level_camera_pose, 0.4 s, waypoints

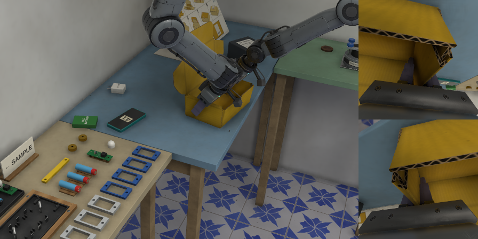R 221 879 1594, -41 87 28, -55 0 -83, 13. L 102 874 1415, -42 87 27, -55 -2 -83, 24. Base. Camera 913, 2 54 84, 100 -4 0
R555720648459587528445500417013 L525719604458587527445498417024 B500500500

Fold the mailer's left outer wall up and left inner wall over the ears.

R556720649455587522446494416009 L525719603461587531443504418014
